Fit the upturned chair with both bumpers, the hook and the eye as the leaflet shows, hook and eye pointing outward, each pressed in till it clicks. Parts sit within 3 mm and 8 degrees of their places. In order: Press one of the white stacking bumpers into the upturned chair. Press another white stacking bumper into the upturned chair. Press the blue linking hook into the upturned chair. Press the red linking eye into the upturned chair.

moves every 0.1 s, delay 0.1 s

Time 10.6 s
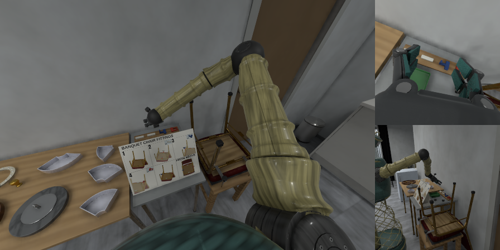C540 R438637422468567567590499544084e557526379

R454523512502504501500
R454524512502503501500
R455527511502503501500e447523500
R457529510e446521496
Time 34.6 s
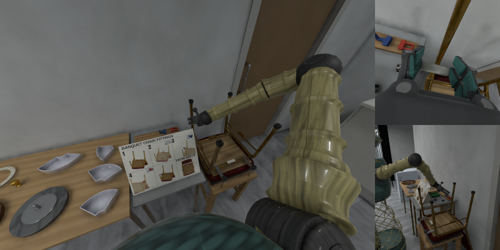C540 R516649442472564572594502534067e615534364

R542528513503501500500
R541529514503501500500
R539529515502500500500
R539529516
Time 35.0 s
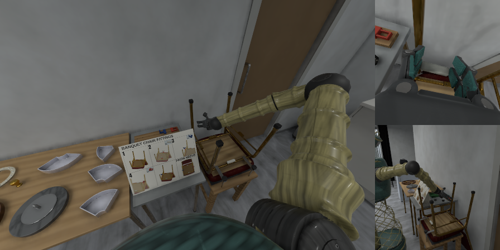C540 R535662448473560575594500534067e628548359

R538530517
R538531517500499499500
R535533515
R530534513
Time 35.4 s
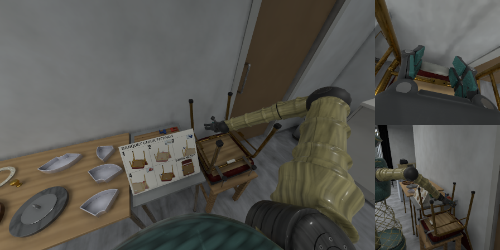C540 R551675456472560575594500535067e635559356

R520532508499499500500
R512527504
R505515501
Re497500503
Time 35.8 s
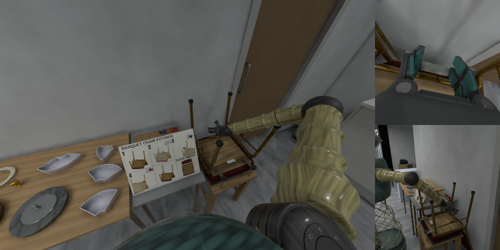C540 R559689460472561574593500536067e636568356

R498498498
hold
hold
hold
